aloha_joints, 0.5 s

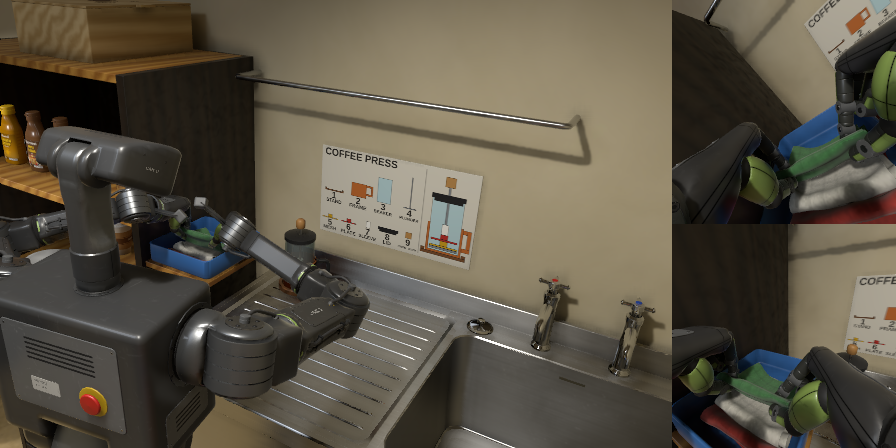R joints 74 12 -72 92 -152 56 -85, 576 145 213, 22 67 -71, 96 -2 28, 3, tips 16 25 124, 18 41 122, 7 45 64, -10 43 57, -22 42 51. L joints 73 56 -66 114 32 -69 60, 588 242 213, 44 3 -90, -90 -1 -44, 0, tips 15 -30 124, 18 -45 123, 7 -45 63, -10 -43 56, -22 -42 51. Torso joints 463. Base. Camera -552 -559 832, 87 30 -40, 35 -94 4
[1.281, 0.977, -1.146, 1.990, 0.553, -1.198, 1.049, 0.00, 0.015, -0.030, 0.124, 0.018, -0.045, 0.123, 0.007, -0.045, 0.063, -0.010, -0.043, 0.056, -0.022, -0.042, 0.051, 1.291, 0.208, -1.253, 1.610, -2.661, 0.971, -1.485, 0.03, 0.016, 0.025, 0.124, 0.018, 0.041, 0.122, 0.007, 0.045, 0.064, -0.010, 0.043, 0.057, -0.022, 0.042, 0.051, 0.463, 0.000, 0.000, 0.000]

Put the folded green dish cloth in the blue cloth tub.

[1.278, 0.982, -1.145, 2.007, 0.563, -1.213, 1.052, 0.06, 0.016, -0.028, 0.124, 0.016, -0.063, 0.126, 0.007, -0.044, 0.072, -0.010, -0.041, 0.061, -0.021, -0.041, 0.055, 1.291, 0.206, -1.258, 1.631, -2.672, 1.003, -1.473, 0.12, 0.015, 0.025, 0.124, 0.015, 0.065, 0.126, 0.007, 0.045, 0.070, -0.010, 0.042, 0.061, -0.021, 0.040, 0.057, 0.463, 0.000, 0.000, 0.000]
